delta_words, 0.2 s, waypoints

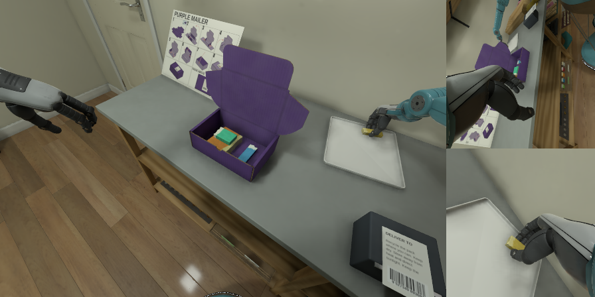R 543 454 486, 1 100 0, 33 0 94, 22, tips 16 31 123, 21 67 125, 4 68 125. L -329 264 294, -3 97 23, -99 0 -14, 50, tips 15 -15 124, 21 -79 126, 4 -80 125. Base. Head 0 49. Camera 1274, 0 75 66, 100 0 0

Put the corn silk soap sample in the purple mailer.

R up 11 near 1 tipaway 0 close 15t501509498i500492498m500497499 L right 0 close 1t500500500i500501500m500500500 B500500500
